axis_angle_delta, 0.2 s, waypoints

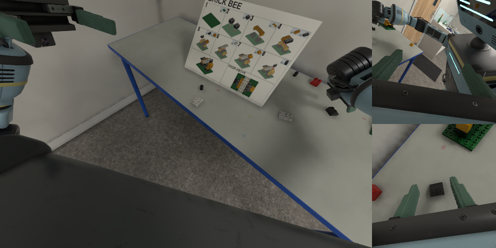R 689 -457 65, 22 -64 -74, -95 -32 0, 57. L 377 223 361, -16 -98 -7, -94 13 33, 110. Base. Camera 210 18 450, 52 14 -84, 26 -97 0

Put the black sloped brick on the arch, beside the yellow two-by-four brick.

right position: 0.0 0.0 -1.9; rotation: -0.38 -0.20 0.90 0.1
left position: 0.0 0.1 0.1; rotation: 0.30 -0.49 0.82 0.1
base: 0.0 -0.1 0.0
